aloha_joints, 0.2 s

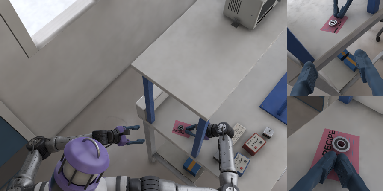R joints -21 69 14 87 -53 73 -88, 401 -469 18, 31 76 -57, 92 -38 0, 0. L joints 56 4 -78 106 -141 51 22, 368 -217 98, 22 -83 -52, -97 -25 -1, 60. Torso joints 167. Camera -209 -289 1549, 48 2 -88, -6 -100 -6
[0.984, 0.068, -1.356, 1.849, -2.459, 0.897, 0.389, 0.60, -0.363, 1.197, 0.245, 1.525, -0.933, 1.276, -1.543, 0.00, 0.167]

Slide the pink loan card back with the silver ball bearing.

[0.989, 0.062, -1.355, 1.838, -2.450, 0.897, 0.385, 0.60, -0.269, 1.191, 0.164, 1.441, -0.951, 1.226, -1.520, 0.00, 0.166]
